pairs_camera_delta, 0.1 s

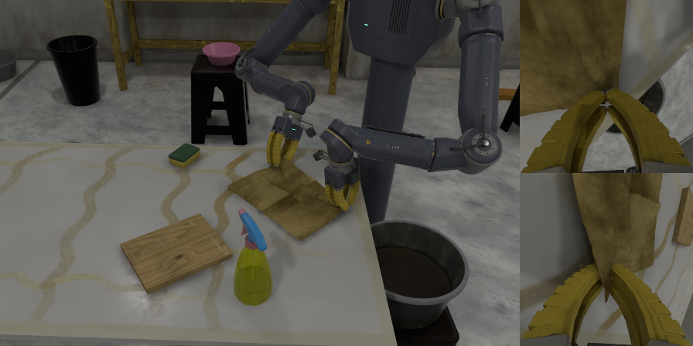R 51 -25 1578, -32 95 2, -69 -22 -69, 0. L 243 91 1404, 15 76 63, 71 -53 46, 0. Camera 902, 0 -82 -57

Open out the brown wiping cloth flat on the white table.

R: position x=+2 y=-1 z=+2 rotation rx=+0.0 ry=+0.0 rz=+0.0 grip=+35 | L: position x=+3 y=-1 z=+2 rotation rx=+0.0 ry=+0.0 rz=+0.1 grip=+40
